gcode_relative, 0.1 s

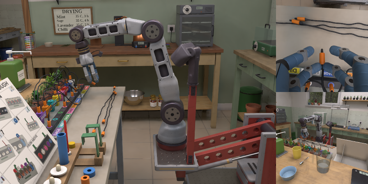R 718 -54 916, -23 -6 -97, -11 99 -4, 29, tips 18 -22 147, 18 23 147, -18 9 144, -18 -9 144. Base. Camera 437 1382 1295, 3 -95 -30, -100 -2 -2

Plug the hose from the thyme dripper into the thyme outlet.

G91 G1 X6.9 Y16.3 Z3.3 A0.6 B-6.7 C-0.4 S29.1
